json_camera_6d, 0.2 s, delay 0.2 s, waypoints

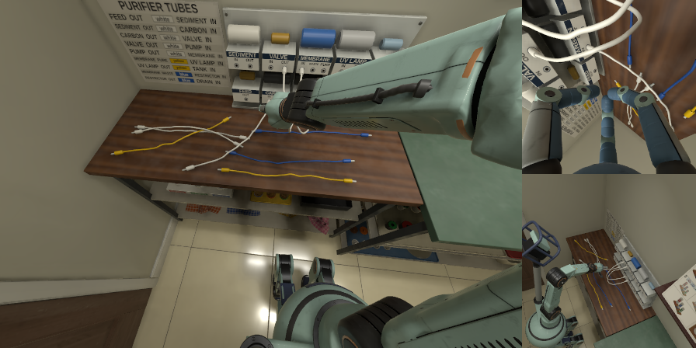R 32 -193 563, -24 -27 93, -64 77 6, 9, tips 0 -23 140, 6 3 145, -7 1 145. Base. Head 6 60. Camera 565, 0 -50 -87
{"arm": {"position": [0.032, -0.193, 0.563], "rotation": [0.729, 0.582, 0.362, -0.640, 0.766, 0.057], "gripper": 0.009, "thumb": [0.000, -0.023, 0.140], "index": [0.006, 0.003, 0.145], "middle": [-0.007, 0.001, 0.145]}, "base": [0.000, 0.000, 0.000], "head": [0.098, 1.052]}

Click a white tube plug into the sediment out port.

{"arm": {"position": [0.065, -0.140, 0.558], "rotation": [0.826, 0.312, 0.470, -0.328, 0.943, -0.049], "gripper": 0.006, "thumb": [0.000, -0.022, 0.140], "index": [0.003, 0.002, 0.143], "middle": [-0.005, 0.002, 0.143]}, "base": [0.000, 0.000, 0.000], "head": [0.098, 1.050]}
